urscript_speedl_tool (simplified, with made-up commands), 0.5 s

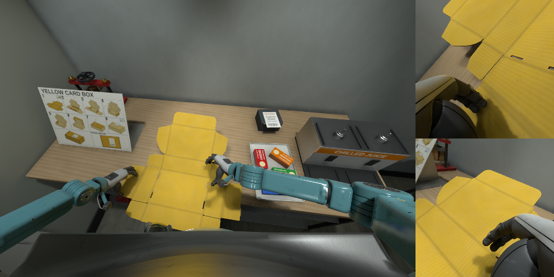R 12 623 268, -47 88 -8, -20 -1 98, 85, tips 15 -3 124, 21 96 125, 4 98 125. L -367 704 246, 1 100 2, -36 2 -93, 85, tips 15 3 124, 21 -96 125, 4 -98 125. Base. Head 0 54. Camera 1480, 0 81 58, 100 0 0

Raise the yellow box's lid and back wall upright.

right: speedl(in_tool([0.011, 0.128, -0.176, -0.07, 0.11, 0.19]), a=5)
right: rq_move(31)
right: set_thumb([0.000, 0.000, 0.000])
right: set_index([0.000, 0.000, 0.000])
right: set_middle([0.000, 0.000, 0.000])
left: speedl(in_tool([0.000, 0.000, 0.000, 0.00, 0.00, 0.00]), a=5)
left: rq_move(68)
left: set_thumb([0.000, -0.003, -0.001])
left: set_index([0.000, 0.000, 0.000])
left: set_middle([-0.001, 0.003, 0.001])
set_base([0.000, 0.000, 0.000])
set_head([0.00, 0.00])
